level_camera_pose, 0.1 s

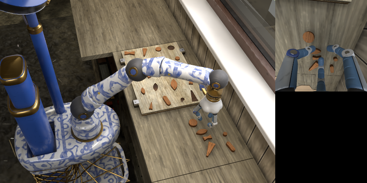R 297 1083 799, 0 100 1, 98 1 -19, 37, tips 0 -26 146, 23 13 147, -23 13 147. Base. Camera 1943, 0 75 66, 100 0 0
R574771450500600501598501481037t500500500i500500500m500500500 B500500500

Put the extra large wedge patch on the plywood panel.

R576771437499600501599501489037m501500500
